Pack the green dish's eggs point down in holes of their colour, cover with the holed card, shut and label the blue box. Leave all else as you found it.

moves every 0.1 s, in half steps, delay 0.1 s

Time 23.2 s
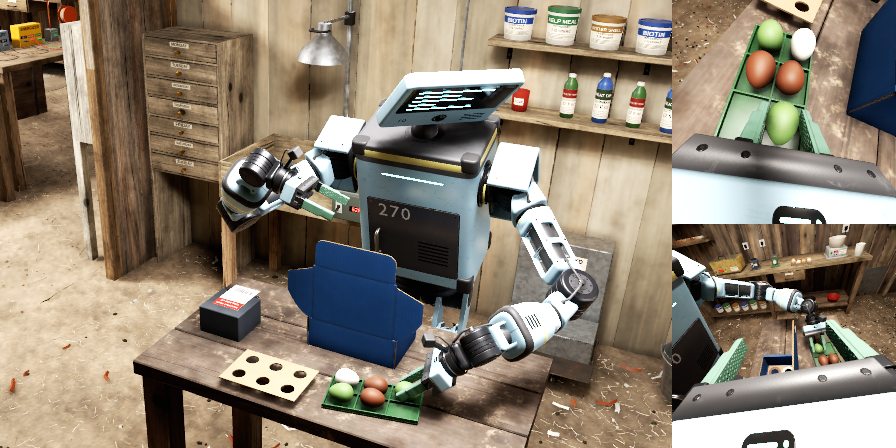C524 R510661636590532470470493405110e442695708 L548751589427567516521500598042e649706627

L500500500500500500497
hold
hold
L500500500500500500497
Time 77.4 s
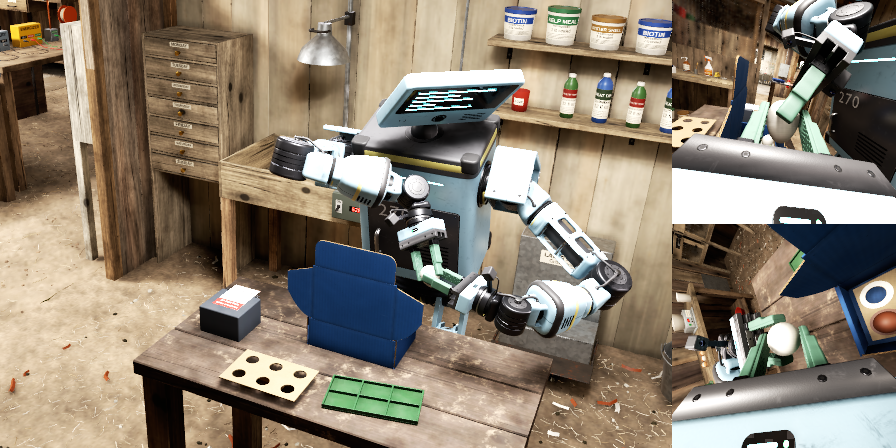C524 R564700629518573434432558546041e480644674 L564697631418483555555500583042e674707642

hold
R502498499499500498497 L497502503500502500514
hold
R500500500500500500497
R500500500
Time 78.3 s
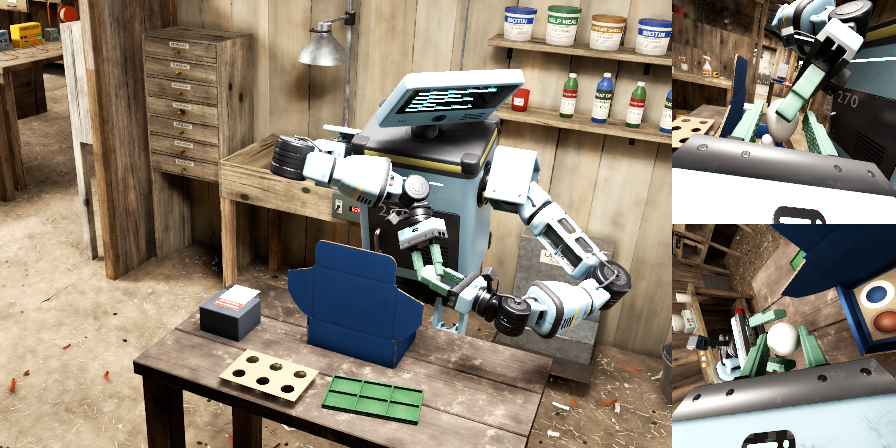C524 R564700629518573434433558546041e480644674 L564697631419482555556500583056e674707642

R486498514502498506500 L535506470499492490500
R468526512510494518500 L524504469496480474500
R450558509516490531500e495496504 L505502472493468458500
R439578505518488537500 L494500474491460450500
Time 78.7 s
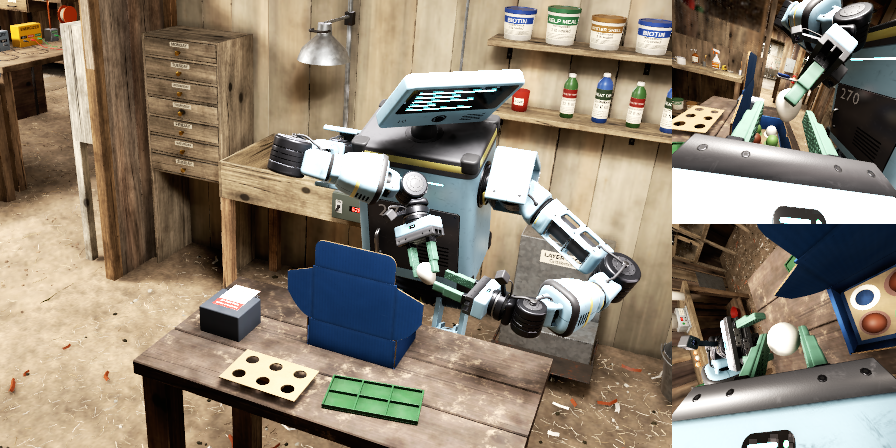C524 R561701632514576437428552546041e478643675 L570698625413491549550496587056e681700643

R436586505522488539500 L491500474491456447500
R440578504520490536500e508510494 L494500474493460451500
R452564502516492531500 L496496477493464458500
R456554501515492527500 L499498480493468461500
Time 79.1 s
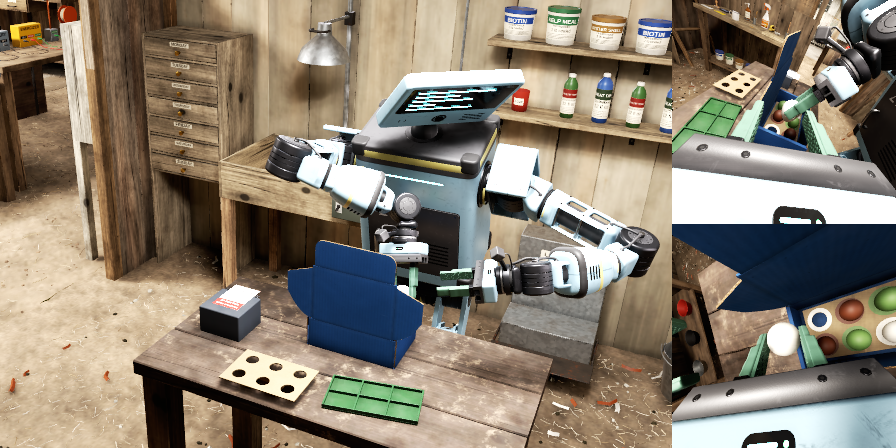C524 R548718633497586449414524545041e478644674 L569698620406527521519489598056e688684644

R462548501514494522500 L499498483493470461500
R472536501509496516500 L499498480493470461500
R480526501506496513500 L499498480493468461500
R484518500505496509500 L502498480496468464500
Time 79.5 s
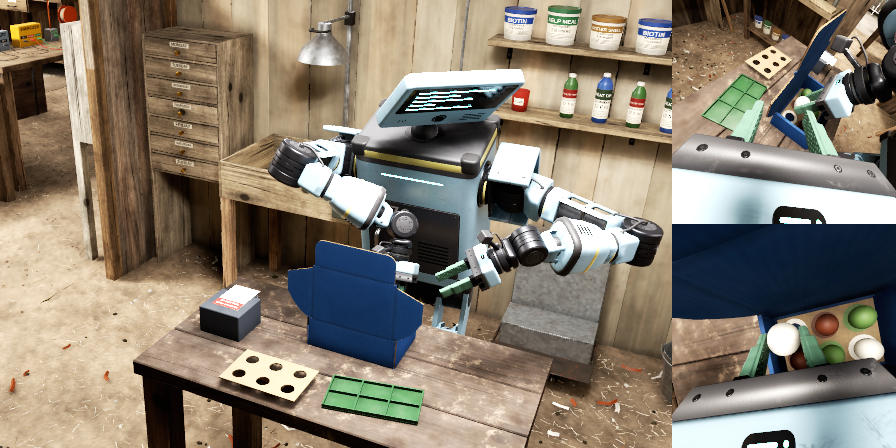C524 R540728633485589457410505542041e480647673 L568697616415553499494492600056e687677641

L503496482495472470500
L502498487497482479500
L502500496499492490500
hold
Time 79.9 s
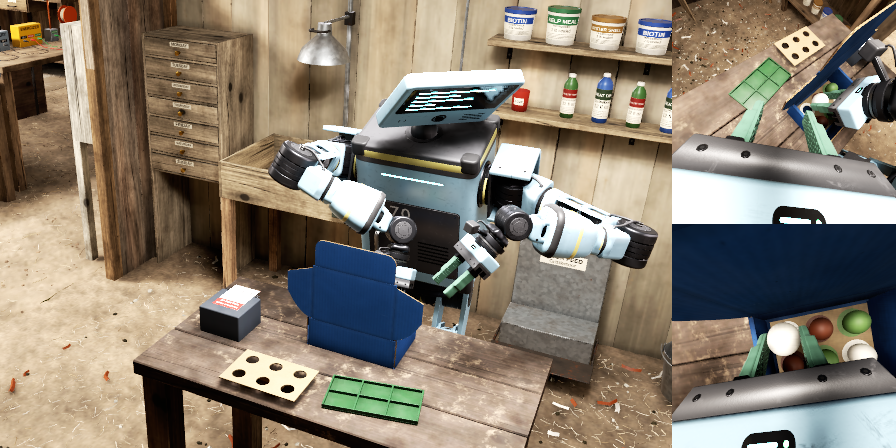C524 R538730633482589459409500541041e481648672 L568697612431570482474499597056e681676635

L500500500
R500500500
R500506500
R500516500
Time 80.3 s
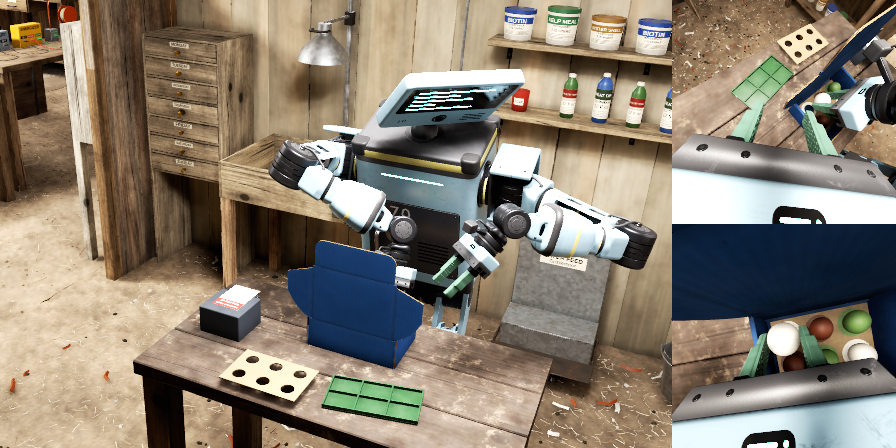C524 R538730633482589459409500541041e481648672 L569697612432571481473499596056e680676634

R499530498
R499546498e511524491
R499554498e515526490
R499554498e512532490
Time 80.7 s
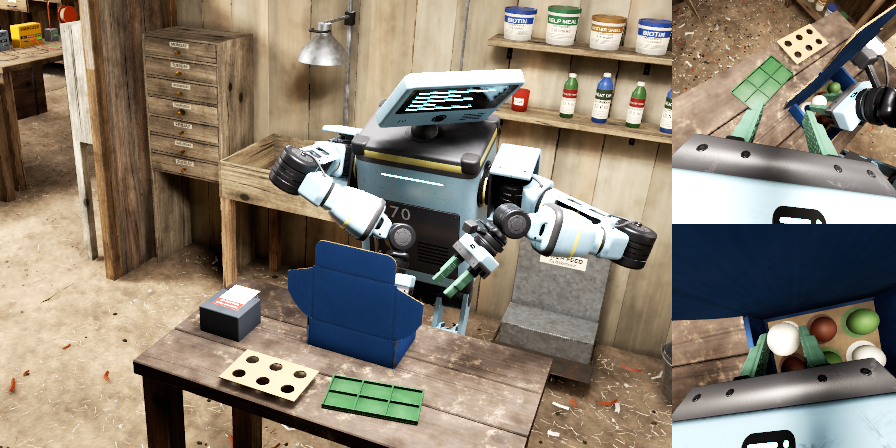C524 R538737633482589459409500541041e482652671 L568697612432571481473499596056e680676634

R500546500
R501536502
R500522500
R500512500
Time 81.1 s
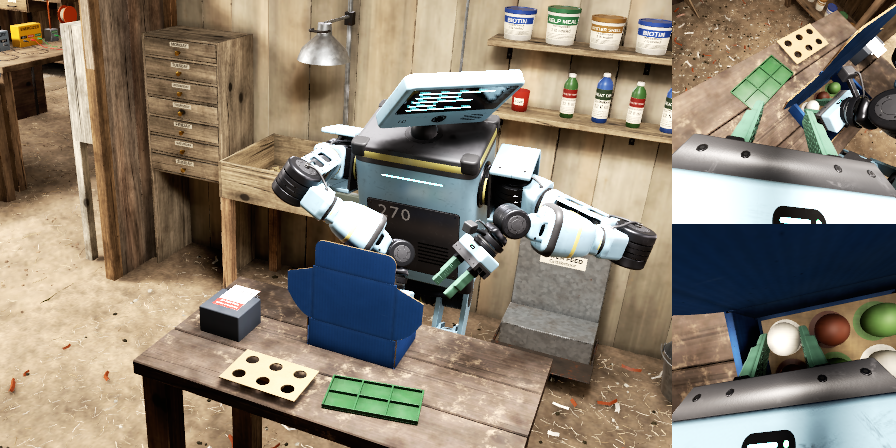C524 R538747632482589459409500541041e483658669 L568697612432571481473499596056e680676634

R500506500500500500507
R500504500
hold
hold
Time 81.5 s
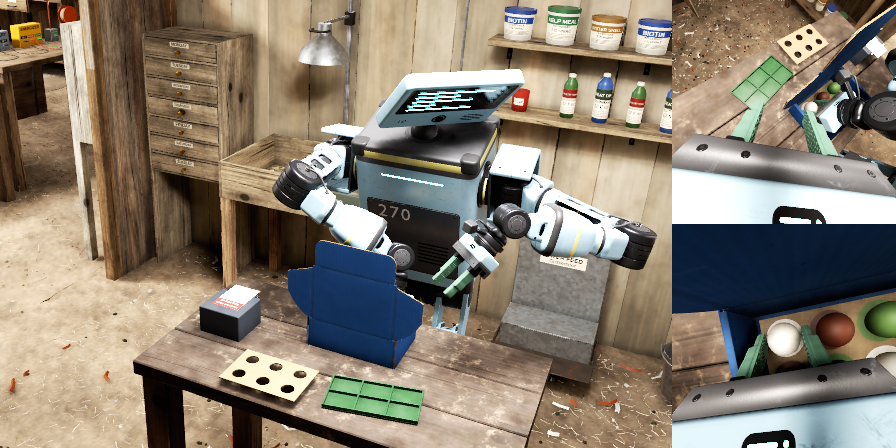C524 R538749632482589459409500541048e484659669 L569697612432571481473499596056e680676634

hold
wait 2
R500486500
R500468500
R500446500
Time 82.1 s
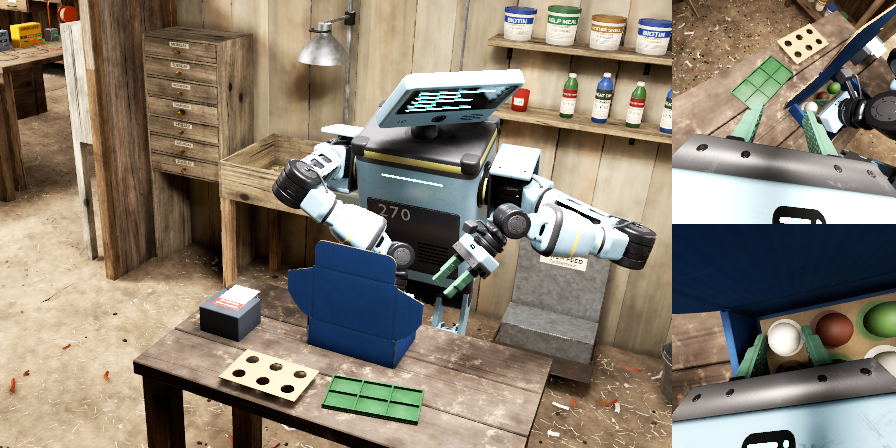C524 R538747632482589459409500541048e483659669 L569697612432571481473499596056e680676634

R497432503500500500504e490450513
R489418515500494500500
R478412529500488497500
R463412550503480495500
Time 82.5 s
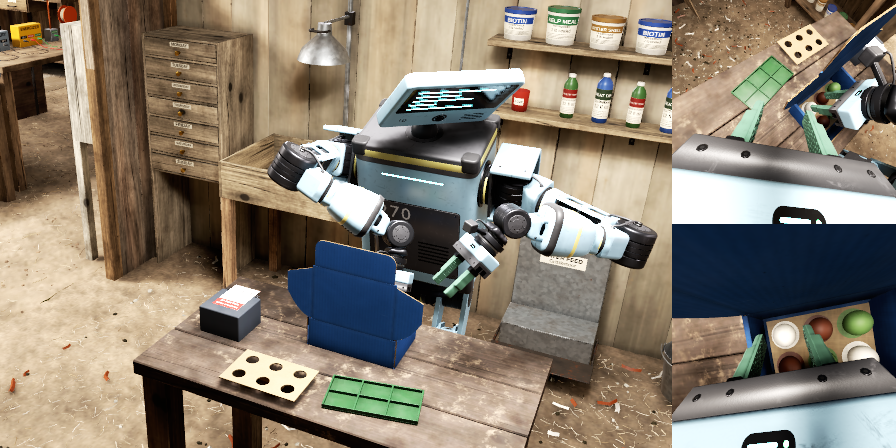C524 R536731635483589458408501538052e480649672 L569697612432571481473499596056e680675634

R454408563502474493500e409436575
R452408567502472493500e408440589
R454410566502472493500e407452600
R452408567503472492500e410462613
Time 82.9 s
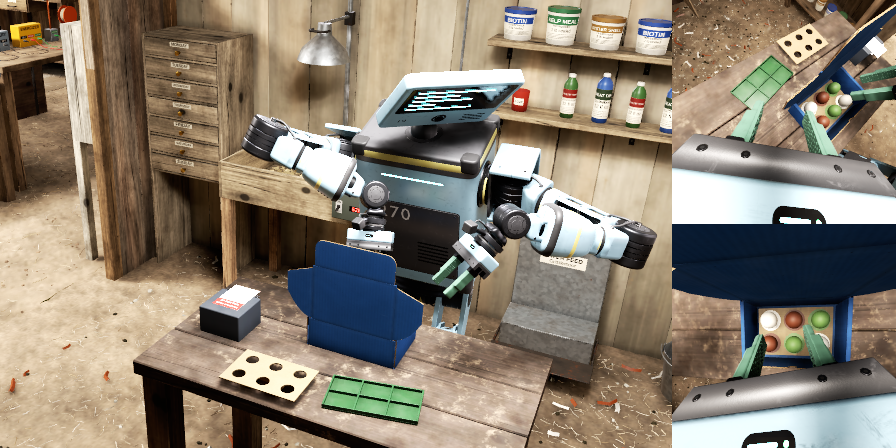C524 R527711648496590457402505520052e462636687 L568697612432571481473499596056e680676634

R451410568503472492500e413476624
R451406568503472492500
R449408564503470495500
R441422542507466502500
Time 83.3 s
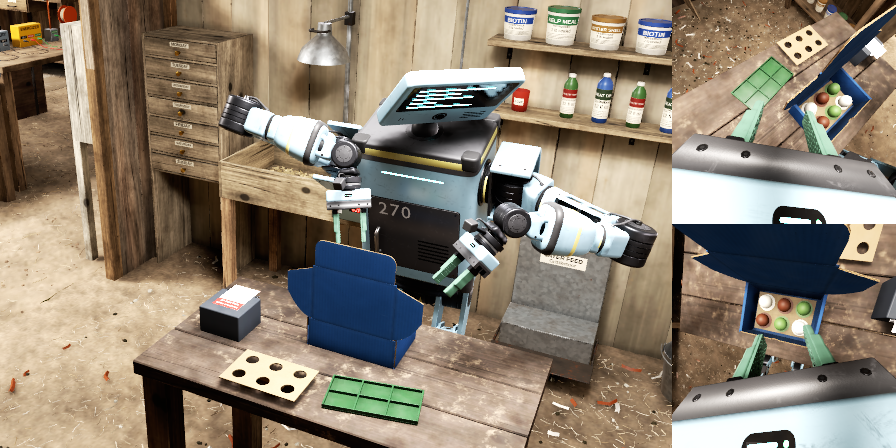C524 R516691662510591459401511500052e444630714 L568697612432570481473499596056e681675635

R432426513509460511500
R419436479514454522500
R409448454517448530500
R411470442515450530500
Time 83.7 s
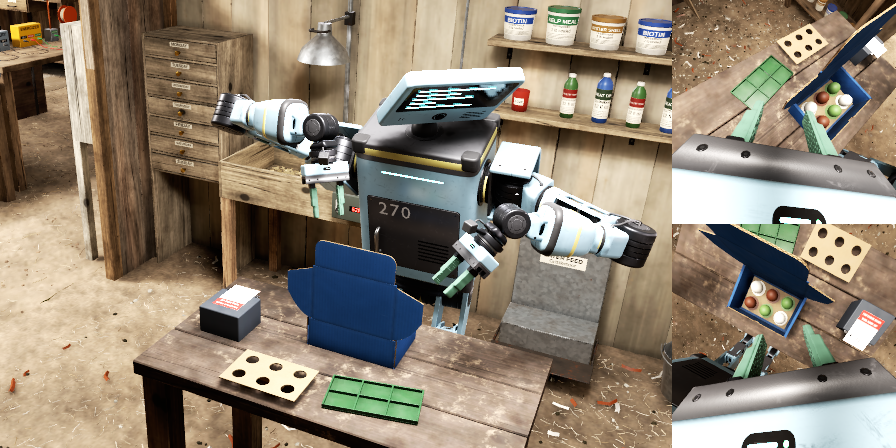C524 R501676664512595470405502469052e436633730 L568697612432571481473499596056e680675635

R418496438511454522500
R430538436505462512500e496528474
R441576434501470502500e492540478
R448596436499476496500
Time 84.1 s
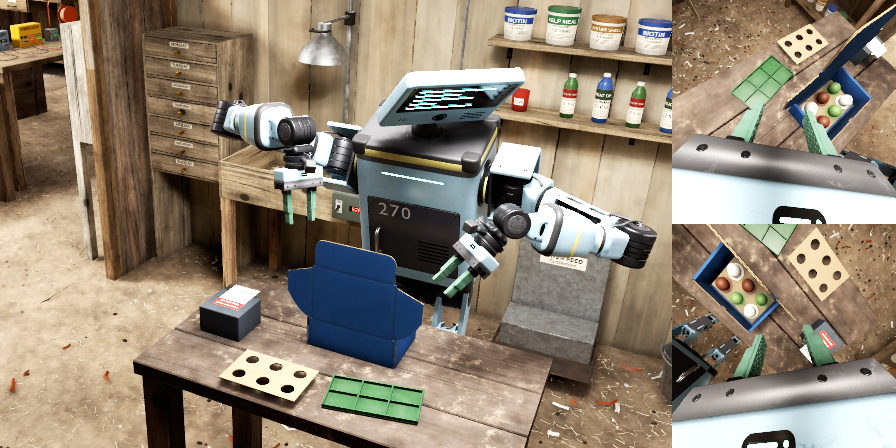C524 R485679651508597479420494441052e436637725 L569697612432571481473499596056e680675634

R453596435498478494500
R453598435498478494500
R454598437498478494500
R454600437498478494500
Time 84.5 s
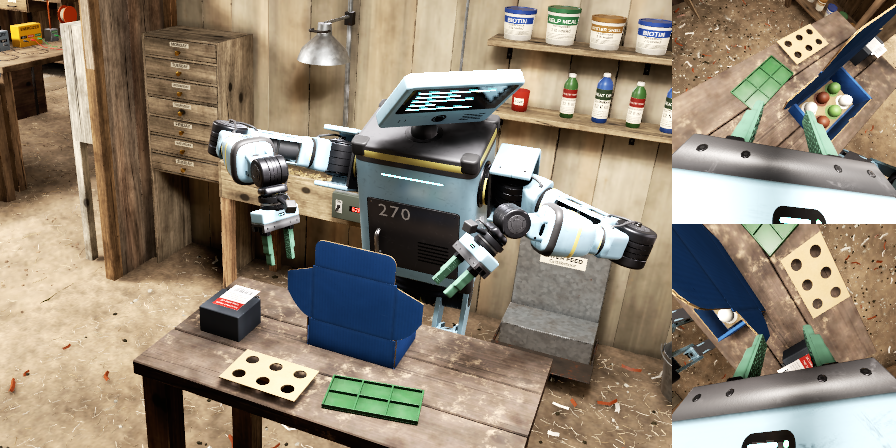C524 R474700637516597481431497428052e434648719 L569697612432571481473499596056e680676634

R454600437496478493500
R453602435498478491500e517554452
R453600435499478493500e526554444
R454598434498476494500e533558437
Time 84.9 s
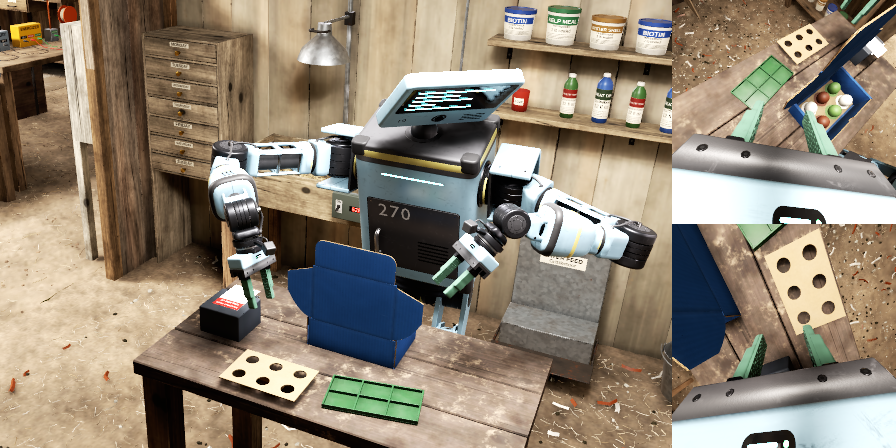C524 R464721624524596483444500417052e436660710 L568697612432571481473499596056e680676634

R458596438498478494500 L500502500500500500500
R466576450496484495500
R475552464497488497500
R486528480
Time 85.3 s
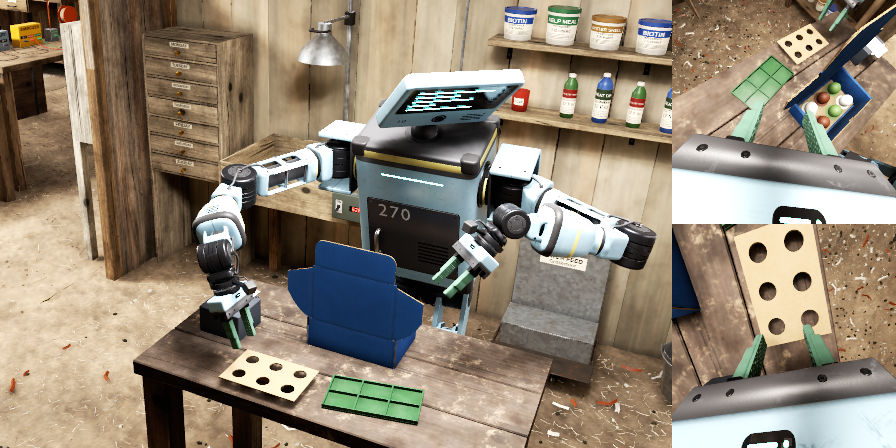C524 R455739613531594486456500410052e444673697 L568697612432571481473499596056e680676634

hold
hold
hold
R503512497
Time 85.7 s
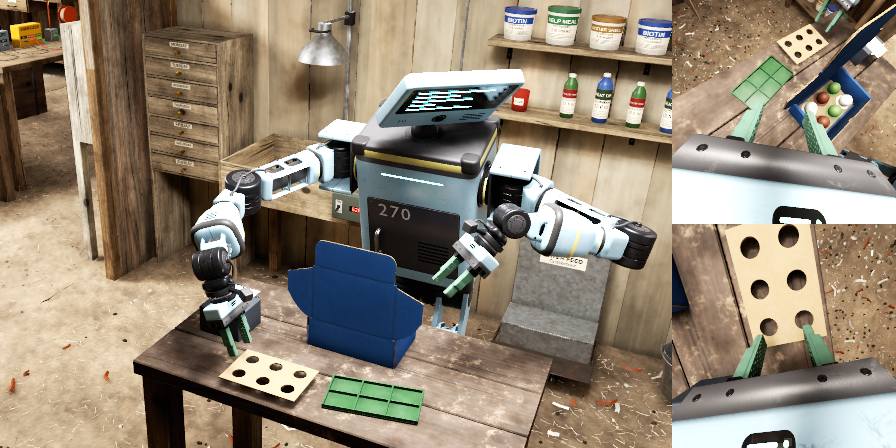C524 R454741611531594486458500409052e447675694 L568697612432571481473500596056e680676634

R508524494
R513538491
R512544490
R513542491
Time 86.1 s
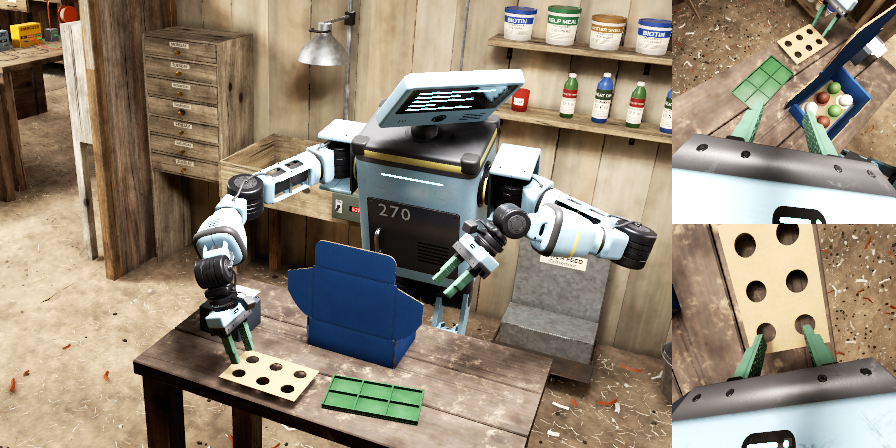C524 R456747610531594486458500409052e449678692 L568697612432571481473499596056e680676634

R510532494
R507520496
R504514499500500500495
R502508499
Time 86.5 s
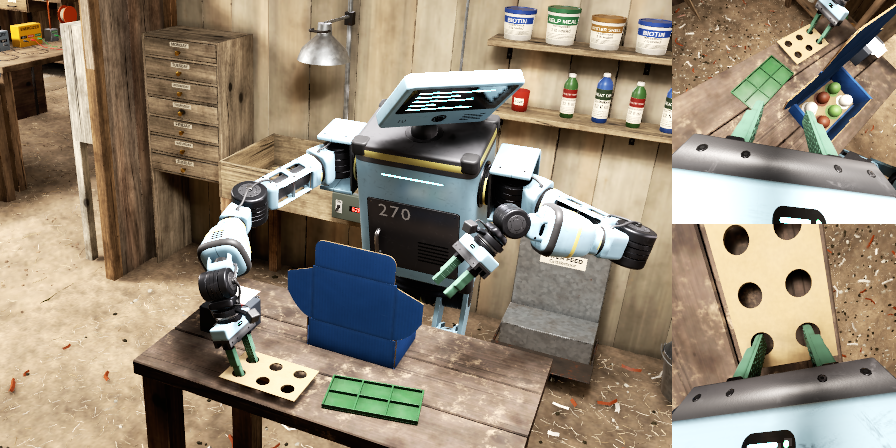C524 R458753609531594486458500409052e452682690 L568697612432571481473499596056e680676634

R502504499500500500495
R502502499500500500495
hold
R500500500500500500495
